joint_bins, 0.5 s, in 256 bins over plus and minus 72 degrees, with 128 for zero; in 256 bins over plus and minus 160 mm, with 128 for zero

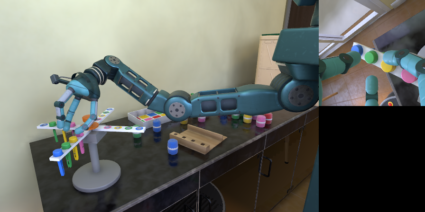R joints -53 75 53 71 -84 129, 298 615 247, -38 50 -78, 48 -62 -63, 36, tips 0 -26 152, 23 13 153, -23 13 153. Torso joints 375. Base. Camera -291 598 475, 87 -39 -32, -42 -91 -4

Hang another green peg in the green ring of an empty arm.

128 140 119 128 127 131 61 128 128 128 128 128 128 128 128 128 128 128 128 128
